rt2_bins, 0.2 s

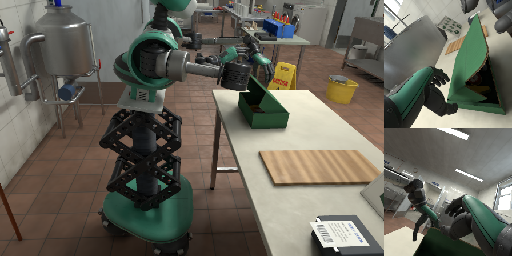R 443 128 1048, 80 38 -46, 48 4 88, 30, tips 15 24 124, 21 70 125, 4 70 125, -13 70 121, -27 72 109. L 573 178 934, 10 -18 -98, -53 83 -20, 60, tips 15 -9 124, 21 -84 125, 4 -84 125, -12 -85 121, -27 -87 109. Base. Camera 157 -1189 1402, 4 87 -49, 100 -2 3

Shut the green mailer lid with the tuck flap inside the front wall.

0 126 129 111 128 106 128 173 128 128 128 128 128 128 128 128 128 128 128 128 128 128 128 128 128 128 128 128 128 95 128 128 128 128 128 128 128 128 128 128 128 128 128 128 128 128 128 128
